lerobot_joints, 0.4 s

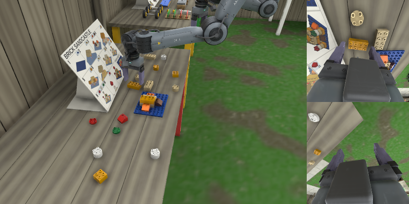R joints 9 -7 -40 97 3 -108 37, 390 37 169, 0 0 -100, 0 -100 0, 94. L joints 13 15 40 67 -37 -85 -78, 418 546 44, 0 0 -100, -96 -29 0, 76. Torso joints 517. Base. Camera -293 1199 660, 52 -59 -62, -75 -66 0
{"right_j1.pos": 9.5, "right_j2.pos": -6.6, "right_j3.pos": -39.7, "right_j4.pos": 96.9, "right_j5.pos": 3.3, "right_j6.pos": -108.4, "right_j7.pos": 37.1, "right_grip.pos": 100, "left_j1.pos": 12.6, "left_j2.pos": 14.7, "left_j3.pos": 39.6, "left_j4.pos": 67.2, "left_j5.pos": -37.5, "left_j6.pos": -85.4, "left_j7.pos": -77.5, "left_grip.pos": 80, "t1.pos": 516.7, "forward.pos": 0.0, "left.pos": 0.0, "turn_left.pos": 0.0}

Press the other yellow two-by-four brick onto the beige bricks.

{"right_j1.pos": 9.5, "right_j2.pos": -6.6, "right_j3.pos": -39.7, "right_j4.pos": 96.9, "right_j5.pos": 3.3, "right_j6.pos": -108.4, "right_j7.pos": 37.0, "right_grip.pos": 100, "left_j1.pos": 12.3, "left_j2.pos": 14.6, "left_j3.pos": 39.6, "left_j4.pos": 67.2, "left_j5.pos": -37.1, "left_j6.pos": -85.1, "left_j7.pos": -77.1, "left_grip.pos": 80, "t1.pos": 516.6, "forward.pos": 0.0, "left.pos": 0.0, "turn_left.pos": 0.0}
